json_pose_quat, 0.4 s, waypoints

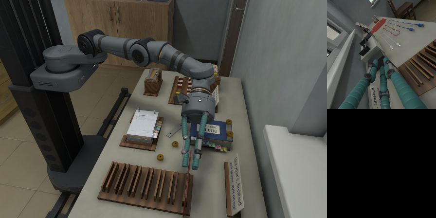R 687 -447 174, -1 -91 -42, -100 1 0, 21. Base. Camera 664 -827 655, -12 77 -62, 99 17 2
{"arm": {"position": [0.687, -0.447, 0.174], "rotation": [0.383, 0.592, -0.600, 0.378], "gripper": 0.021}, "base": [0.000, 0.000, 0.000]}

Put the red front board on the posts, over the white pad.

{"arm": {"position": [0.687, -0.458, 0.152], "gripper": 0.024}}
